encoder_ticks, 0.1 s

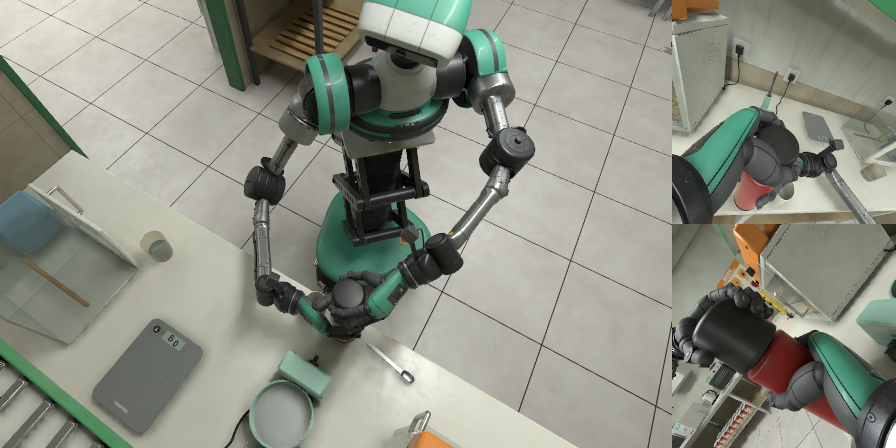R joints 23 40 -1 84 122 -59 13, 560 -251 144, -3 100 0, 100 3 -1, 48, tips 16 10 124, 20 76 125, 5 70 125, -12 74 121, -28 93 107. L joints 96 -7 -80 48 -60 39 -152, 551 -292 246, -43 -74 -52, -86 51 0, 55, tips 15 -13 124, 21 -80 125, 4 -85 125, -13 -89 122, -28 -101 104. Torso joints 244. Camera 816 -366 1022, -48 12 -87, 24 97 0
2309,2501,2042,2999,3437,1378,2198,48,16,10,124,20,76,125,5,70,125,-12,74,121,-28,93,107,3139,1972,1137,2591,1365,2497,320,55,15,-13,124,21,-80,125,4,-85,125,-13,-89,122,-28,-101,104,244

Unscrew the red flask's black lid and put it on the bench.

2248,2501,2066,3072,3406,1482,2225,33,15,42,120,20,56,121,5,65,124,-12,68,120,-27,90,108,3206,2019,1012,2705,1332,2367,514,40,18,-50,115,20,-56,120,4,-68,122,-12,-83,122,-28,-98,105,244
